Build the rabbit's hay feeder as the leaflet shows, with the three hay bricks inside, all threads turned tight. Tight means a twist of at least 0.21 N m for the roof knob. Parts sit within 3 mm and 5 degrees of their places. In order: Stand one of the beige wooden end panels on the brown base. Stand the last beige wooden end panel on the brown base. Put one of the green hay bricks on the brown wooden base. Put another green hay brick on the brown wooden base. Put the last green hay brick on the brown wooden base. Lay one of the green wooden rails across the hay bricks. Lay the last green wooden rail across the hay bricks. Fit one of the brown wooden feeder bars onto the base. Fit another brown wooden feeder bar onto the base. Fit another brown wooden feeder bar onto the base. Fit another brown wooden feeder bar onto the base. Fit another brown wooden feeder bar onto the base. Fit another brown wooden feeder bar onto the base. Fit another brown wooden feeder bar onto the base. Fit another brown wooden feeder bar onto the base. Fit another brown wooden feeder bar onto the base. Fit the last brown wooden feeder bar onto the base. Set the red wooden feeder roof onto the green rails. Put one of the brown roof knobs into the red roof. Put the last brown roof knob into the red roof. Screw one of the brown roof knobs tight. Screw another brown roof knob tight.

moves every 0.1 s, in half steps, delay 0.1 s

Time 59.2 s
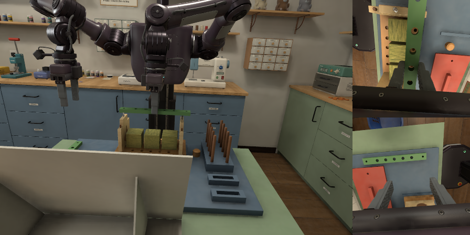C519 R412548421500600500502500600068e370463481 L484550418500600499498499400023e549460451

L492520580
L496530555
L499530528
L500518511
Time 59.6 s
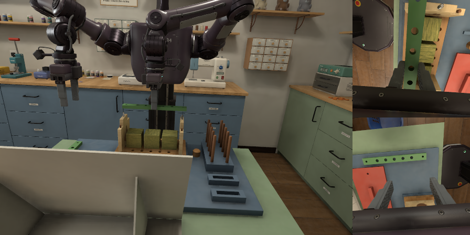C519 R411548421500600500502500600068e370463481 L482554434500600500498500400023e551461451

hold
hold
hold
L501516501
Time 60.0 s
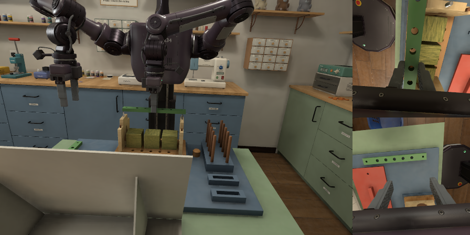C519 R411548420500600500502500600068e370463481 L482556435500600500498500400023e551462451

L503532500
L501530501
L501520501
L503518503
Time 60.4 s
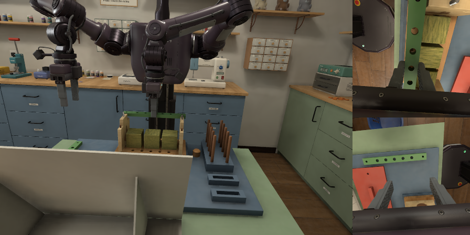C519 R411548420500600500502500600068e370463481 L482562435500600500498500400023e550465449

L503516503
L501510501
Le497498500
hold
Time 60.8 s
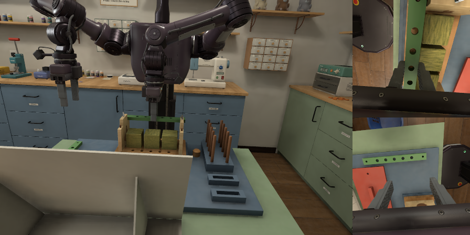C519 R411548421500600500502500600068e370463481 L482565435500600500498500400023e550467448

hold
R501506499500492500476 L503502503500502500513
R502512496500482500500
R499520493500474500500
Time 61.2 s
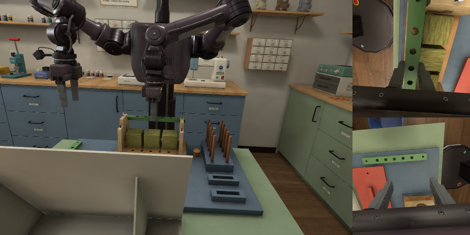C519 R411548420500600500499500600068e370463480 L482565435500600500497500400023e549466448

R499526490500466500500e511500485 L501500501
R499526490499464501500e513498485
R499526490499464501500
R499528490500462500500e504518480
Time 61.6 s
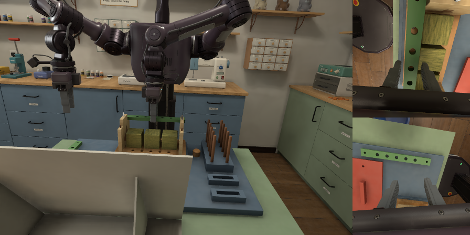C519 R411554418500600500476500597044e372463478 L482565435500600500497500400036e549466448

R499528490500462500500e500526479 L503494503
R499528490500464500500e505514482 L504476502
R499528490500464500500e505516482 L510454499
R500526492497462500500e501524483 L540446493
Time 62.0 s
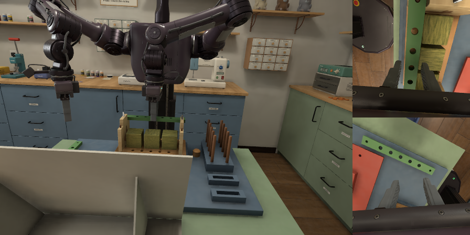C519 R410561415500600501449500586044e372466474 L482563435500600500497500400036e550465449

R500528492497464500500e504522483 L570446485
R500528489500464500500e504526480 L590458480
R500528489500462500500e505522482 L601470478
R499528490499464501500e506520483 L603478476
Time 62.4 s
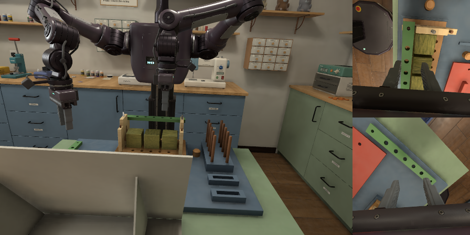C519 R410567412500600500426500568044e372472471 L495552432500600500497500400036e563460455

R498528489499464501500e504526483 L600482476
R496528490500462500500e505526482 L601484478
R496530490500464500500e506524483 L603486476
R499530490499464499500e508522485 L604490475
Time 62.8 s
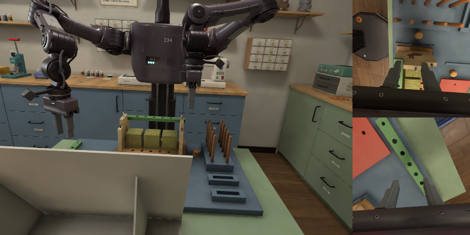C519 R409574409500600500410500544044e373476468 L518548426499600500497500400036e579460465

R499530490500464500500e509520483 L603494476499498499500
R498528491499464501500e509522483 L600496476
R499528490499466501500e506526486 L592500479
R499524493499474499500 L569504486
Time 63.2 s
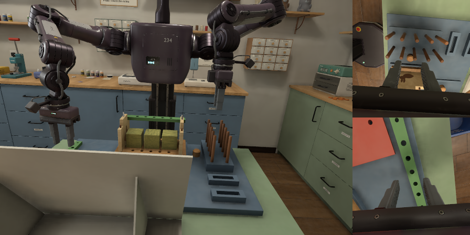C519 R408581407500600500401500517044e374481466 L541546420499600500498500400036e591463474

R497516497499484499500 L544506489
R497508500500492500500 L520504495
L504500502
L500498503
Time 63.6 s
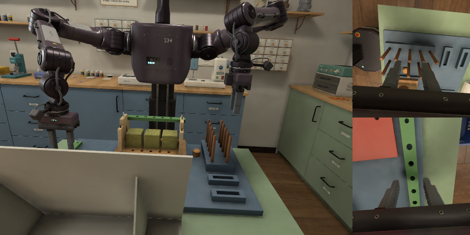C519 R408585405500600500400500502044e375484464 L552548417499600500498500400036e594465477

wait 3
R499498501
L497500503
hold
L499498501
